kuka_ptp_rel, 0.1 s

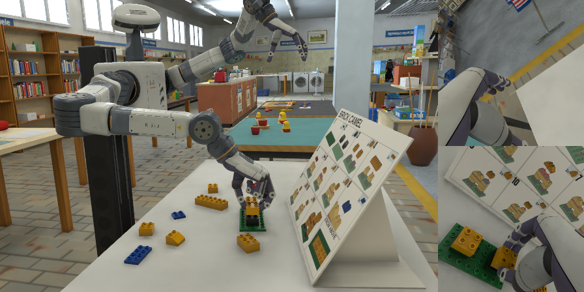R joints 63 76 -69 85 85 -47 -2, 582 -487 57, 0 0 -100, 98 18 0, 25, tips 15 27 124, 23 67 125, 6 67 125, -10 42 56, -22 41 51. L joints 112 8 -73 66 70 -97 54, 629 -11 409, 0 0 -100, -100 0 0, 96, tips 15 12 123, 21 -106 124, 4 -106 125, -13 -107 122, -28 -104 102. Torso joints 587. Base. Camera 715 -1287 383, -25 94 -22, 97 25 -4

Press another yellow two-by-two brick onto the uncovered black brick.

R: PTP_REL {A1 -0.08, A2 -0.12, A3 -0.01, A4 -0.28, A5 0.10, A6 0.11, A7 -0.23}
R: GRIP(10.5)
